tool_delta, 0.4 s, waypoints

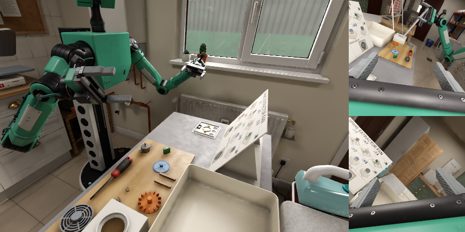R -147 155 456, 99 -8 -10, -13 -82 -56, 110. L 107 256 1008, -33 7 -94, -93 -19 31, 110. Base. Camera 525, 1 47 88, 100 -3 0

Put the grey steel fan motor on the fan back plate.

R523478565492507452500 L500500500500500500500 B500500500
